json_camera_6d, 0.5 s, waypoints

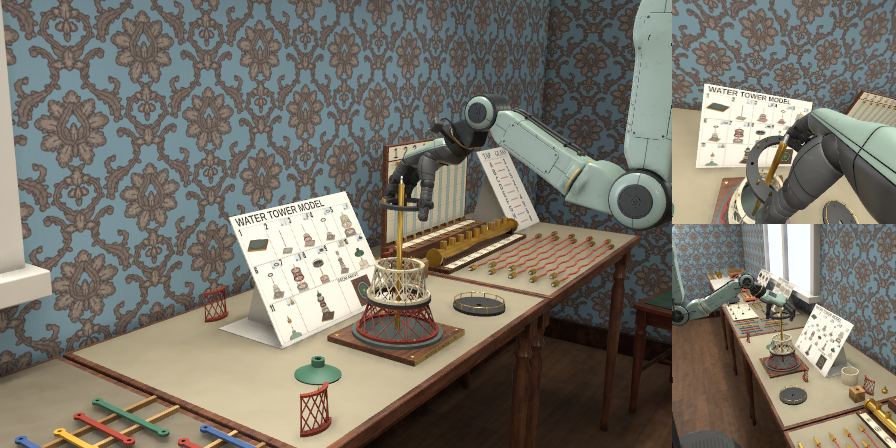R 149 -39 1504, -33 94 12, -45 -27 85, 109, tips 20 -11 148, 28 119 150, 5 115 150, -16 114 145. Base. Camera 1348, 1 -98 -22
{"arm": {"position": [0.149, -0.039, 1.504], "rotation": [-0.833, -0.225, -0.505, -0.445, -0.269, 0.854], "gripper": 0.109, "thumb": [0.020, -0.011, 0.148], "index": [0.028, 0.119, 0.150], "middle": [0.005, 0.115, 0.150], "ring": [-0.016, 0.114, 0.145]}, "base": [0.000, 0.000, 0.000]}

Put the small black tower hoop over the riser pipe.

{"arm": {"position": [0.143, 0.037, 1.518], "rotation": [-0.833, -0.227, -0.504, -0.442, -0.273, 0.854], "gripper": 0.094, "thumb": [0.020, 0.004, 0.151], "index": [0.027, 0.105, 0.152], "middle": [0.006, 0.112, 0.150], "ring": [-0.016, 0.113, 0.146]}, "base": [-0.001, 0.000, 0.000]}
